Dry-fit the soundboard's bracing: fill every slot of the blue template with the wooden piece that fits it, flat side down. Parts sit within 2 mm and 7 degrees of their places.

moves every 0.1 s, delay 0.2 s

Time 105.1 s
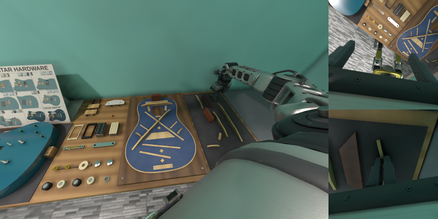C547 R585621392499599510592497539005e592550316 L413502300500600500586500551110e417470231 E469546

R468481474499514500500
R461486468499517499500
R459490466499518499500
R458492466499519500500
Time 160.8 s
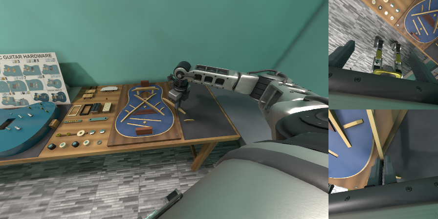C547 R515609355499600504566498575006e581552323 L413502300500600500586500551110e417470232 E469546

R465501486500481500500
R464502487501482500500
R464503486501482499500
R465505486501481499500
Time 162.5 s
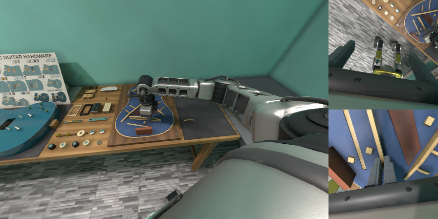C547 R482615342499600506511494599006e554560328 L413502300500600500586500551110e417470232 E469546

R501501499497500500500
R502501500495500500500
R501502500495500499500
R500502501497500498500
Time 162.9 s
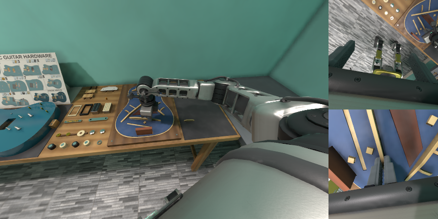C547 R482616342499600504511497599006e554561328 L413502300500600500586500551110e417470232 E469546

R500502500
hold
hold
hold
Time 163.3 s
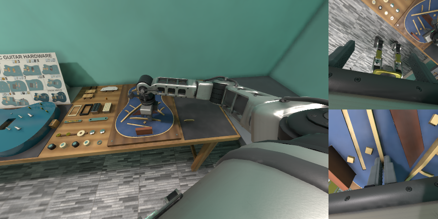C547 R482617342500600500511500599006e553561328 L413502300500600500586500551110e417470232 E469546

R500500500500500500511
hold
hold
hold
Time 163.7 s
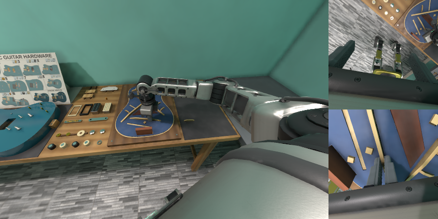C547 R482617342500600500510500599017e553561328 L413502300500600500586500551110e417470232 E469546

R503494501
R508483501
R519477501500498500500
R534479502500497500500
R545485503500496500500
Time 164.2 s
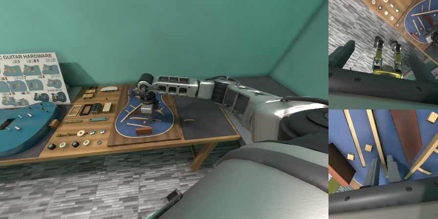C547 R485612342500600500510500599017e557558329 L413502300500600500586500551110e417470232 E469546

R550491502500496500500
R551496502500496500500
R551500503500496500500
R551505502499495500500
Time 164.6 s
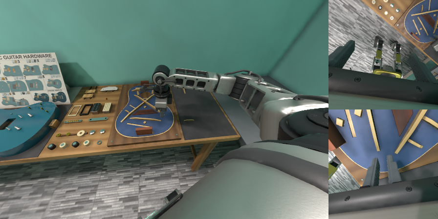C547 R504607343500600500504500600017e576553325 L413502300500600500586500551110e417470232 E469546

R550509502499495500500
R546513502500496500500
R539517502500497499500
R528520502500498499500
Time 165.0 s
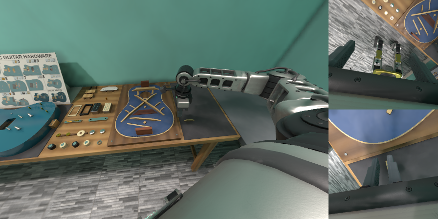C547 R525609344499600500498500600017e594546316 L413502300500600500586500551110e417470232 E469546

R516519502
R507514500
R502507500500500500500
hold
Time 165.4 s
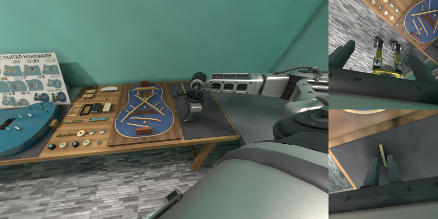C547 R535617345500600500495500600017e598545313 L413502300500600500586500551110e417470232 E469546

hold
hold
R500503500
R500507500
R500509500
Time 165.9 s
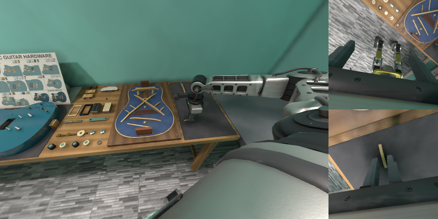C547 R536618345500600500495500600017e598545313 L413502300500600500586500551110e417470232 E469546

R500508500
R500505499
hold
hold
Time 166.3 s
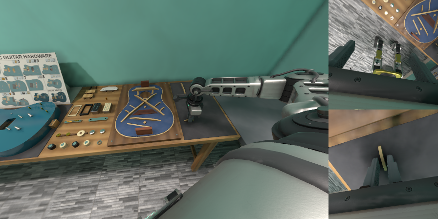C547 R536622345500600500495500600017e597546313 L413502300500600500586500551110e417470232 E469546

hold
R500500500500500500483
hold
hold
hold
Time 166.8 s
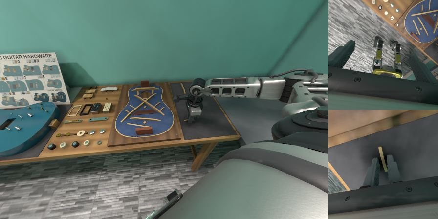C547 R536622344500600500495500600005e597546313 L413502300500600500586500551110e417470232 E469546

R497494500500501500500
R492482498500503500500
R481473496500506499500
R470470493500509499500
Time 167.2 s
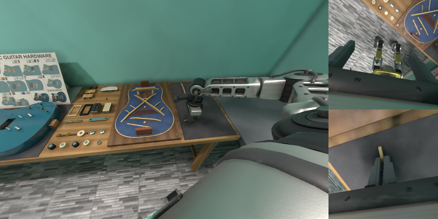C547 R535620344500600500496500600005e597546313 L413502300500600500586500551110e417470232 E469546

R460473490500512499500
R455477489501515498500
R453481489501516498500e459510523
R452483489501516498500e456510521
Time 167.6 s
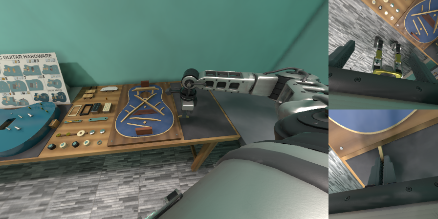C547 R521608341501600500511500599005e587550320 L413502300500600500586500551110e417470232 E469546

R452486489501516498500e452511518
R451489488501516499500e449510515
R450492488501516499500e448506512
R450495488501516499500e447498510
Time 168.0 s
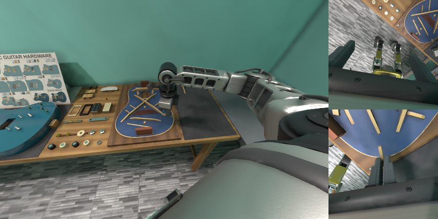C547 R501601336505600501534497594005e567554328 L413502300500600500586500551110e417470232 E469546

R454500489502515499500e451497506
R461507490502513499500e459502501
R473509493501509499500
R488505497
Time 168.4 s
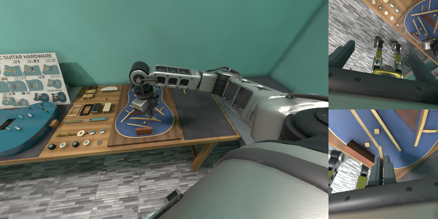C547 R480600332507600502554495584005e546554331 L413502300500600500586500551110e417470232 E469546

hold
R501500500500500501500
hold
B504500500
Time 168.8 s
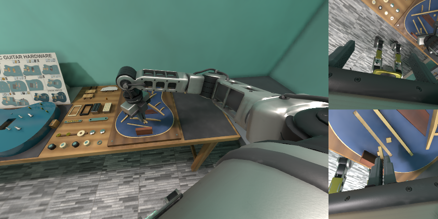C547 R475602330508600502559494581005e543555331 L413502300500600500586500551110e417470231 E469546

B514500500
B529500500
B544500500
B554500500
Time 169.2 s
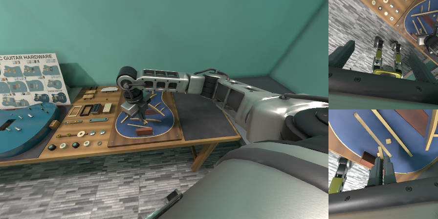C546 R475602331507600502559494581005e542555333 L413502300500600500586500551110e415470234 E469546

B559500500
B559500499
B554500499
B544500500
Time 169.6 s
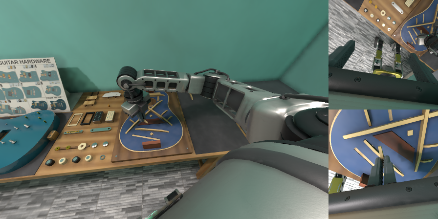C547 R476602330508600502559494581005e543555330 L413502300500600500586500551110e417470231 E469546

B531500500
B516500500
hold
hold
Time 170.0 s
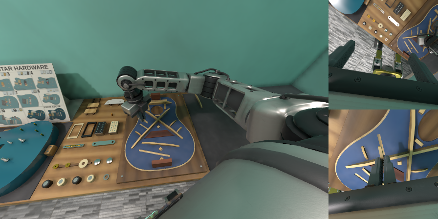C547 R476602330508600502559494581005e543555330 L413502300500600500586500551110e417470232 E469546

hold
hold
hold
hold
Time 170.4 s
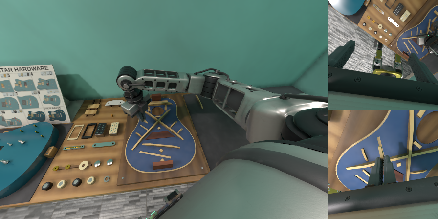C546 R475602330507600502559494581005e543555331 L413502300500600500586500551110e417470232 E469546

R500501500
R500510500
R500520499
R500524499
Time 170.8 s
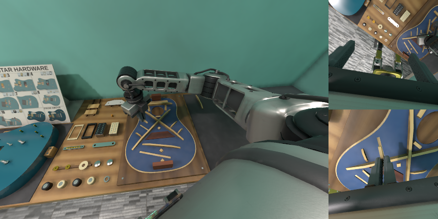C547 R476604330508600502559494581005e543556330 L413502300500600500586500551110e417470232 E469546

R500523500
R500519500
R499514500
R499508499
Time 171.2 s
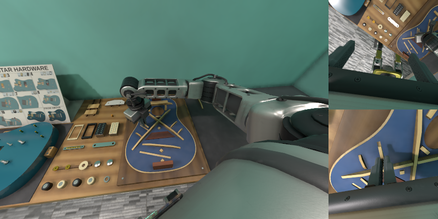C547 R476613330508600502559494581005e544560329 L413502300500600500586500551110e417470231 E469546

hold
hold
hold
R500502500
R500504500
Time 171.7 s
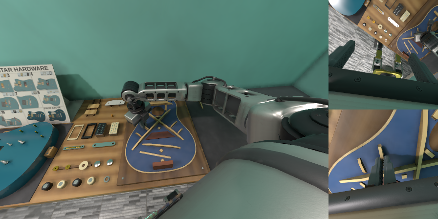C547 R475615330508600502559494581005e543560328 L413502300500600500586500551110e417470231 E469546

R499504500
R498502499
R499501500498500502500
R499501501497500504500
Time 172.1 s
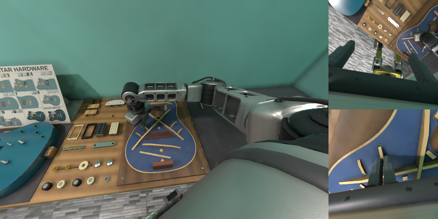C547 R475616330508600502559494581005e543561328 L413502300500600500586500551110e417470231 E469546

R500501501498500505500
R501502500500499505500
R501501500501500503500
hold
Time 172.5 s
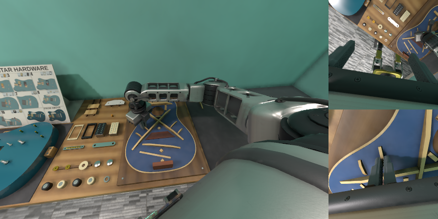C547 R475617330500600500558500581005e547562328 L413502300500600500586500551110e417470231 E469546

R500500501500500500500
hold
R500500500
hold
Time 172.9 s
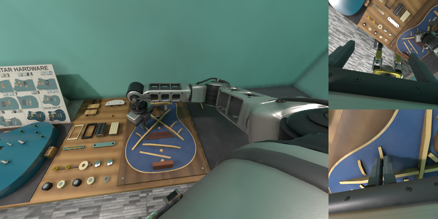C547 R475617330500600500558500581005e547562328 L413502300500600500586500551110e417470232 E469546

hold
R500501500
hold
hold
R500501500500500500513
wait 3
R501493500
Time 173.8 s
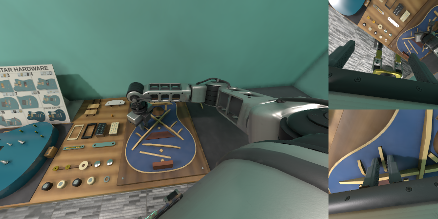C547 R475617330500600500558500581018e547562328 L413502300500600500586500551110e417470231 E469546

R503481502500501500500
R513474509500504500500
R527476517500508500500
R538483525500511500500
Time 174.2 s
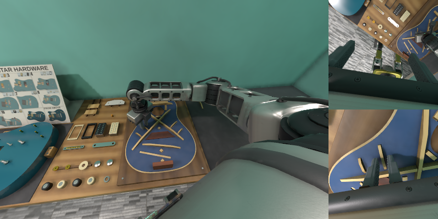C547 R476612331500600500559500581018e550559329 L413502300500600500586500551110e417470231 E469546

R543489528500512500500
R544493529500512500500
R544496529500513500500
R544498529500513500500
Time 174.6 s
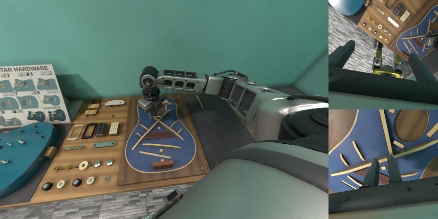C547 R492606341500600500571500570018e565554328 L413502300500600500586500551110e417470231 E469546

R544499529500513500500
R544501529500513499500
R544502529500512500500
R545503529500512500500
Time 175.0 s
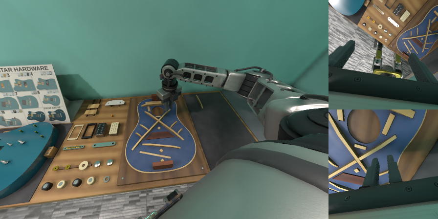C547 R511605354499600500583500555018e579550324 L413502300500600500586500551110e417470231 E469546

R544504529500513500500
R543505529500513500500
R544507529500513500500
R544508528500512499500
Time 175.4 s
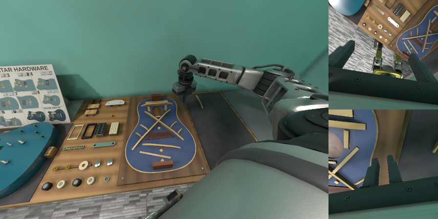C547 R532606367499600500593501536018e587547320 L413502300500600500586500551110e417470231 E469546

R543510528501512499500
R540513526501511500500
R535516523500510500500
R526517518500508500500
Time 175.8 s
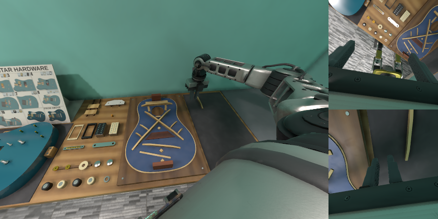C547 R549610378500600500598500521018e590547319 L413502300500600500586500551110e417470231 E469546

R516517511501505500500
R508513505
R503506501500501499500
hold
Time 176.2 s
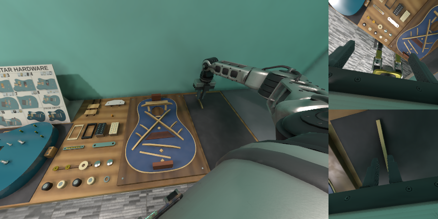C547 R559617384499600500599501511018e588549319 L413502300500600500586500551110e417470231 E469546

hold
hold
hold
R500503501
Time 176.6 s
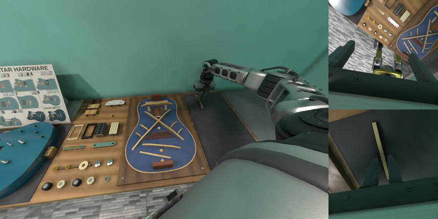C547 R559618384500600500599500511018e588549320 L413502300500600500586500551110e417470231 E469546

R500507501
R500511500
R500511500
R500507500
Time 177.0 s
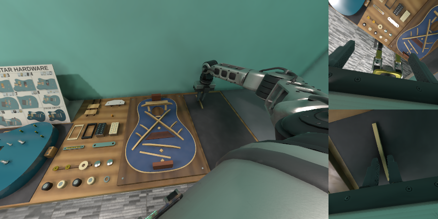C547 R559620385500600500599500511018e587550320 L413502300500600500586500551110e417470231 E469546

hold
hold
hold
R500499500500499500482
hold
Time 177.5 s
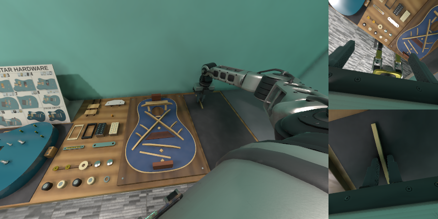C547 R559622385500600500599500511018e587551320 L413502300500600500586500551110e417470231 E469546

hold
hold
R497495497500499500500
R492486490500496500500
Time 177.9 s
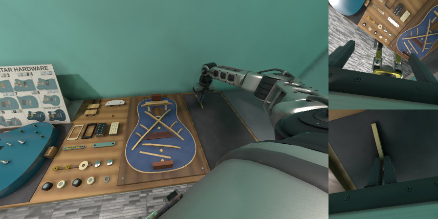C547 R559622384500600500599500512006e587551320 L413502300500600500586500551110e417470231 E469546

R485481479500492500500
R476482468499487500500
R471485461498484500500
R469488459498483500500
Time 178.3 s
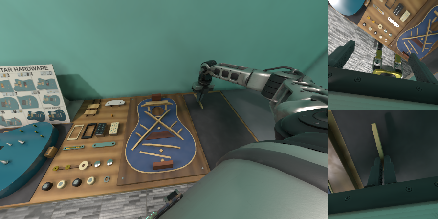C547 R551614374500600500597500526006e592547317 L413502300500600500586500551110e416470232 E469546

R469491458498483500500
R468493458498483501500
R468494458499483501500
R468495458499483500500
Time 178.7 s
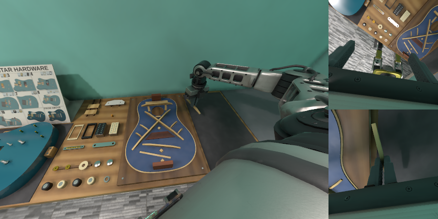C547 R539611359500600499589500546006e595546315 L413502300500600500586500551110e417470232 E469546

R468496457498483500500e492502506
R468497458498483500500
R468497458499483501500
R468498458499483501500
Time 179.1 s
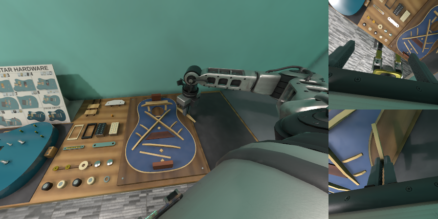C547 R526609341501600497574501567006e592547317 L413502300500600500586500551110e417470232 E469546

R468499458498483501500
R468499458498483500500
R468500458499483500500
R468501458499483501500
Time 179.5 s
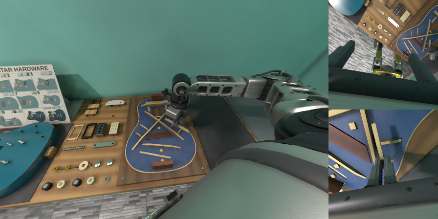C547 R510608321501600496552503585006e583553321 L413502300500600500586500551110e417470231 E469546

R468502458498483501500
R468503458498483501500
R471506462499485501500
R476509468499487501500
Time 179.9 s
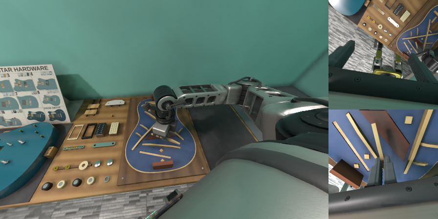C547 R496609303501600494529505596006e567561325 L413502300500600500586500551110e417470231 E469546

R484512478499491501500
R493514490
R498512498500499500500
R500506500
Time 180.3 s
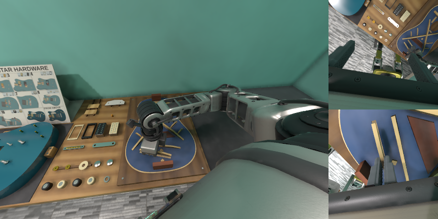C547 R491614295501600494519506598006e557566325 L413502300500600500586500551110e417470232 E469546

R500502500
hold
hold
R500502500
R500504501
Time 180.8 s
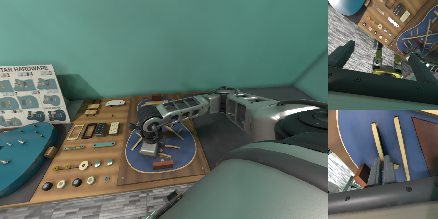C547 R491615295501600494519506598006e557567324 L413502300500600500586500551110e417470231 E469546

R500503502
R500502502
R499502501502500500500
R498501500505500500500
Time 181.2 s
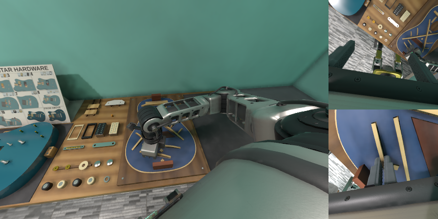C547 R491617296501600494519506598006e558567324 L413502300500600500586500551110e417470232 E469546

R498501500505500501500
R500502499503500501500
hold
R500501500501500501500
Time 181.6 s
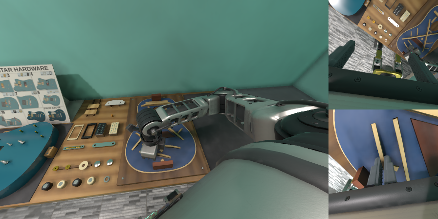C547 R490617296501600499519501598006e556568324 L413502300500600500586500551110e416470232 E469546

hold
hold
R500501500500500500539
hold
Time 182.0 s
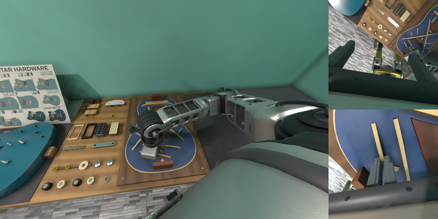C547 R490617296500600500519500598006e556568324 L413502300500600500586500551110e417470232 E469546

hold
hold
R500498501
R501488502
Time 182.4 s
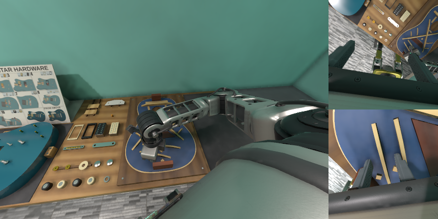C547 R490618296500600500519500598045e556568324 L413502300500600500586500551110e417470231 E469546

R503476504
R511468512
R519467521
R525470528
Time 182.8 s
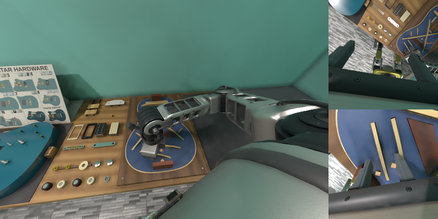C547 R492609298500600500519500598045e558564326 L413502300500600500586500551110e417470232 E469546

R528475532
R530480534
R531483535
R532487536
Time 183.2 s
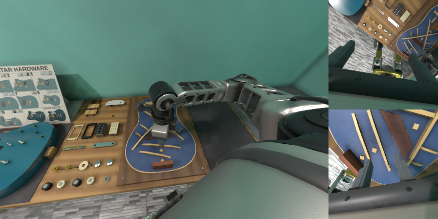C547 R502599309500600500519500598045e574553326 L413502300500600500586500551110e417470231 E469546

R532491536
R528499531
R522506524
R512507514
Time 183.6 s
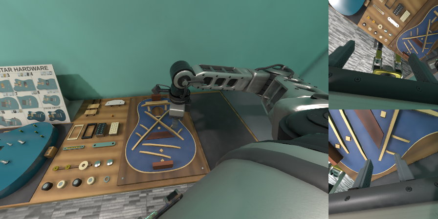C547 R516594324500600500519500598045e589545320 L413502300500600500586500551110e417470231 E469546

R504503505
hold
hold
R500500500
